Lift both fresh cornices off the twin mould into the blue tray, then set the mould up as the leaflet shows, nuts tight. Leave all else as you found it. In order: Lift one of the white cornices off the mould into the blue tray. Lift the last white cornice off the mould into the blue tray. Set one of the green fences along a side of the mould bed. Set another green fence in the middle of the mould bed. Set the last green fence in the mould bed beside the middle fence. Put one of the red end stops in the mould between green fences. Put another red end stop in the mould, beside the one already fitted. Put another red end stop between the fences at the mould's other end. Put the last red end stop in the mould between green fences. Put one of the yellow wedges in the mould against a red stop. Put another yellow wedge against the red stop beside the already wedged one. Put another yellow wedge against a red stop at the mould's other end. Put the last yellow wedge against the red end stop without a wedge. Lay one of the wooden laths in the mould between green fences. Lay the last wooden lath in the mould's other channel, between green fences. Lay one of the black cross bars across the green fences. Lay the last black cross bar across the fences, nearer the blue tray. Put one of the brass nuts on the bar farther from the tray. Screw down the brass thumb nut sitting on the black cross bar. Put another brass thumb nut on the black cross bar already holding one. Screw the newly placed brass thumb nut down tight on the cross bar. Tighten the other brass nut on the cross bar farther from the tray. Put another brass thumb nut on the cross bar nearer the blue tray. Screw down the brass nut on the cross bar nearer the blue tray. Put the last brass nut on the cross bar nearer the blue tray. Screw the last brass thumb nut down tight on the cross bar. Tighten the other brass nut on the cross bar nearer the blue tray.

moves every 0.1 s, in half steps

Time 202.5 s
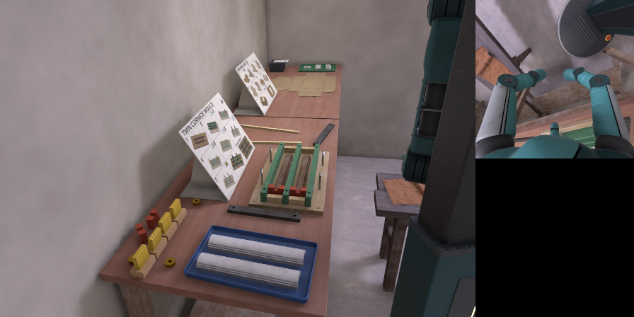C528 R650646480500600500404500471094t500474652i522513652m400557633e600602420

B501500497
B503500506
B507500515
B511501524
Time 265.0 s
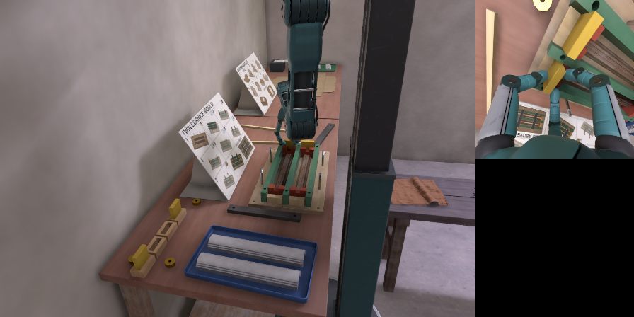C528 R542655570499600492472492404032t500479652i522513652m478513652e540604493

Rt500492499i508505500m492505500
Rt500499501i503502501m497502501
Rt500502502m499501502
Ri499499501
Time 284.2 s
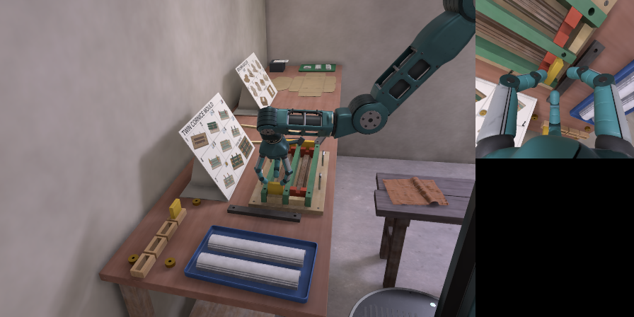C528 R519647489499600500473500404041t500477652i527516652m472516652e580587465

R501466473500488500500
R505478453500480500500
R507486435500470500500
R507492421500464500500
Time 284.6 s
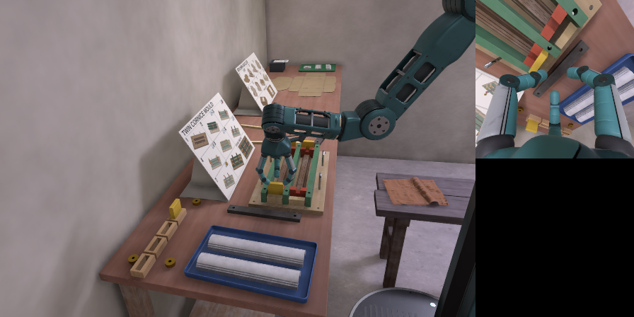C528 R520643479499600500489500401041t500477652i527516652m472516652e584590461

R507494413500462500500
R507496411500462500500
R507496413500460500500
R508498412500460500500
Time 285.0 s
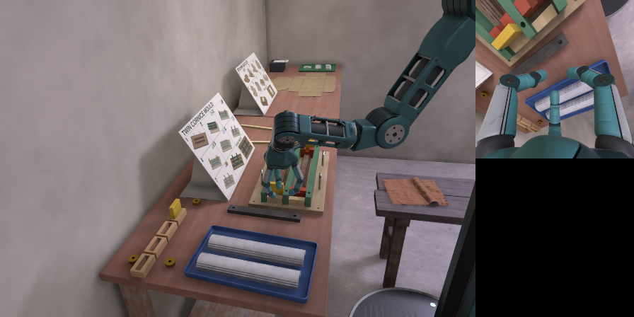C528 R522642461500600500517500401041t500477652i527516652m472516652e589593454

R507500413500460500500
R508502412499462498500
R507504411497460499500
R505504412498460501500
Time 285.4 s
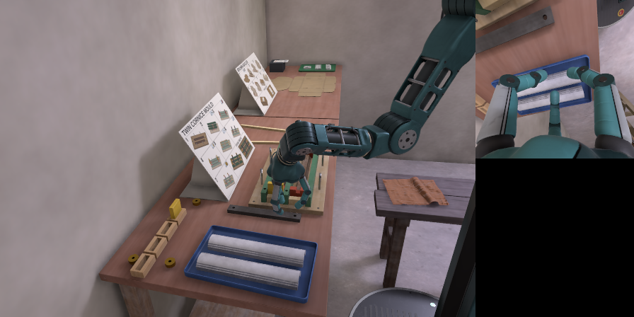C528 R523643442500600500544500410041t500477652i527516652m472516652e593594447

R507506413500460500500
R508508412500462500500
R507510411500462500500
R507510413498462501500
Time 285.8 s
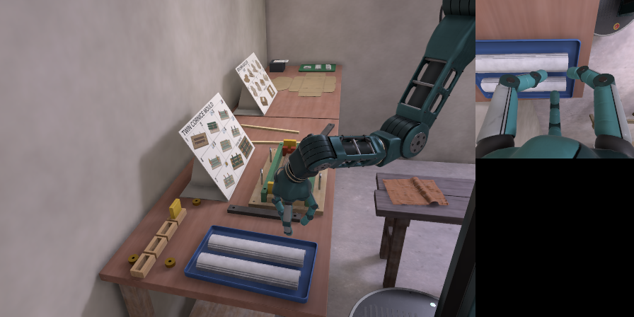C528 R525644424500600501567501426041t500477652i527516652m472516652e595594441

R505510419498462501500
R505510429499468498500
R505508451499478498500
R504504473500488500500
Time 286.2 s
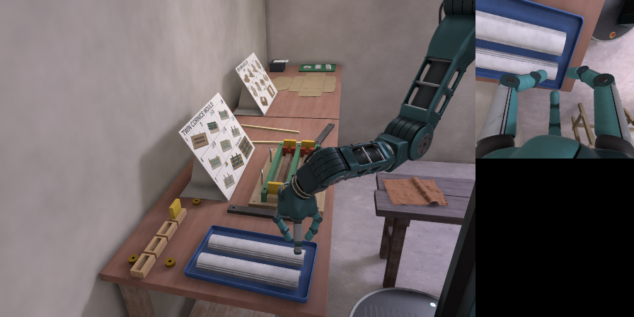C528 R526646411500600500581500441041t500477652i527516652m472516652e595593436

R500502490498494501500
hold
hold
hold
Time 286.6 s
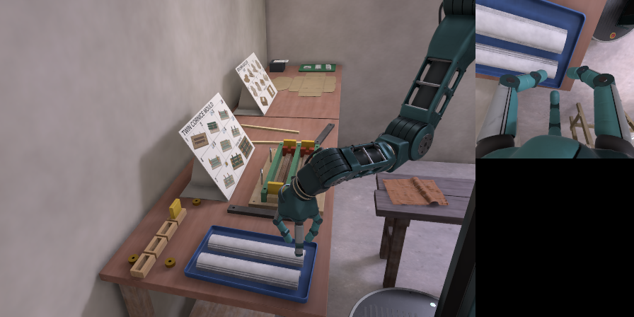C528 R526646410500600500582500442041t500477652i527516652m472516652e595593436

hold
B500500497
B500500487
B500500473
R499498503 B500500458
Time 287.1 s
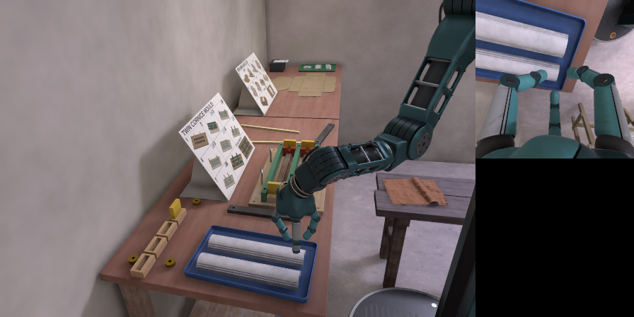C528 R524646414500600500580500440041t500477652i527516652m472516652e595593438

B500500446
R498500504500502500500 B500500435
R500500503 B500500428
B500500424
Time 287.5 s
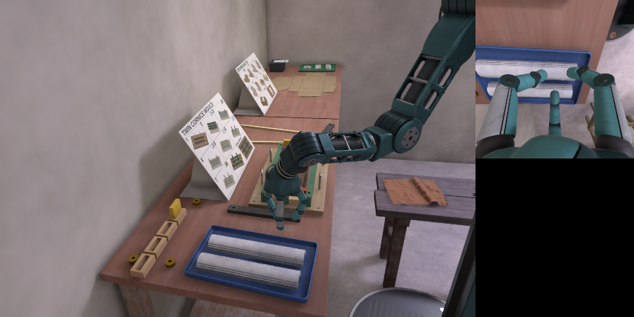C528 R519646438500600500567500426041t500477652i527516652m472516652e593593448

B500500422
R502500501 B500500423
B500500428
B500500435
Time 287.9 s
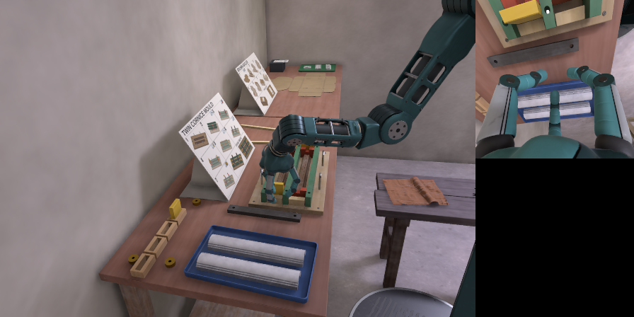C528 R519646467500600500549500413041t500477652i527516652m472516652e593593461

B500500444
R499500497 B500500456
B500500469
B500500484
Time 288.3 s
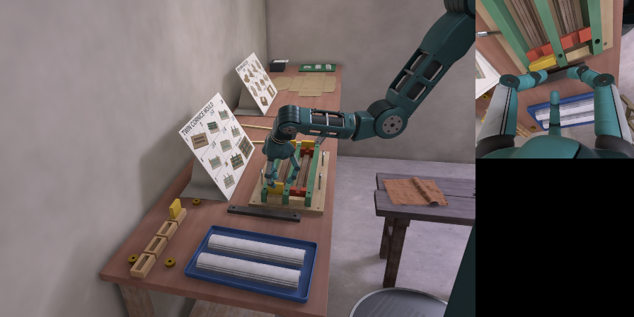C528 R522646483500600500538500408041t500477652i527516652m472516652e595593468

R499500497 B503500498
B510500509
R498500499500498500500 B520500517
B530501525
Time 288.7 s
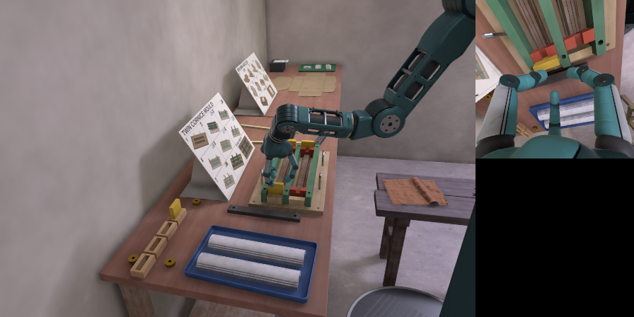C528 R521646485500600500538500407041t500477652i527516652m472516652e592593470

R496504505 B539501533
B548502539
R497502501 B555502544
B561503550
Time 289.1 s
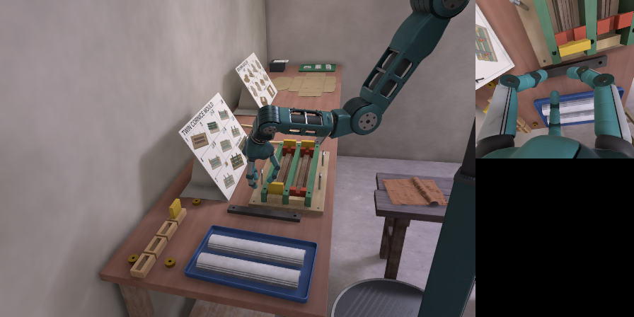C528 R504646485500600500549500413041t500477652i527516652m472516652e578593478

B566503553
R497502498 B570504556
B572504557
B572504558
